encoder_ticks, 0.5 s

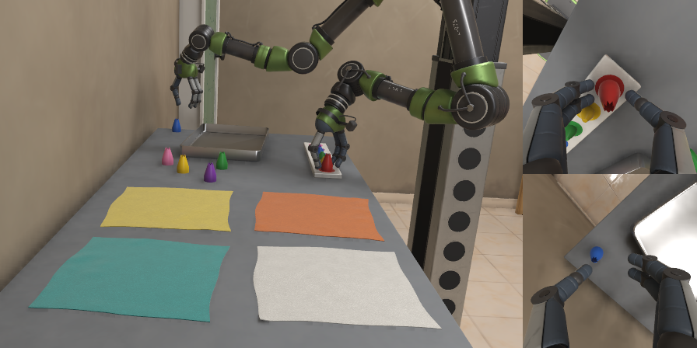R joints 7 34 70 -19 -69 -151, 717 -335 108, 0 1 -100, -82 58 1, 50, tips 0 -34 145, 12 33 146, -12 33 146. L joints -44 -31 131 -39 -90 -106, 274 133 36, 0 0 -100, 83 56 0, 43, tips 0 31 145, 12 -30 146, -12 -29 146. Torso joints 675. Base. Camera 489 1510 397, -3 -96 -28, -100 1 5
2131,2434,2844,1836,1268,335,50,0,-34,145,12,33,146,-12,33,146,1549,1700,3538,1603,1019,846,43,0,31,145,12,-30,146,-12,-29,146,675,0,0,2048

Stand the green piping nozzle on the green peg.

2131,2435,2844,1836,1268,335,50,0,-34,145,12,32,147,-12,32,147,1549,1705,3584,1601,979,814,43,0,31,145,12,-30,146,-12,-30,147,675,0,0,2048
